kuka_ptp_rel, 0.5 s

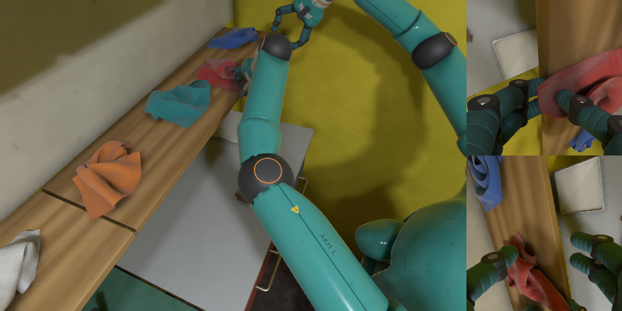R joints 105 65 -52 68 81 -86 -161, 644 -308 1298, 65 9 -76, -75 -10 -65, 50, tips 0 -34 146, 12 33 147, -12 33 147. L joints 116 16 -64 50 -109 74 68, 641 -130 1209, 63 -24 -74, 78 21 59, 8, tips 0 20 145, 12 -5 147, -12 -5 147. Torso joints 482. Base. Camera 146 392 1659, 52 -47 -71, -72 -69 -7

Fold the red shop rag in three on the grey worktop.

R: PTP_REL {A1 0.01, A2 -0.05, A3 -0.01, A4 -0.08, A5 -0.02, A6 0.01, A7 -0.03}
R: GRIP(50.3)
L: PTP_REL {A1 0.23, A2 -0.16, A3 0.14, A4 -0.84, A5 0.21, A6 -0.01, A7 -0.66}
L: GRIP(0.0)
L: SET_thumb({thumb_x 0.0, thumb_y -6.9, thumb_z 0.6})
L: SET_index({index_x 0.0, index_y 1.2, index_z -0.9})
L: SET_middle({middle_x 0.0, middle_y 6.2, middle_z -0.2})
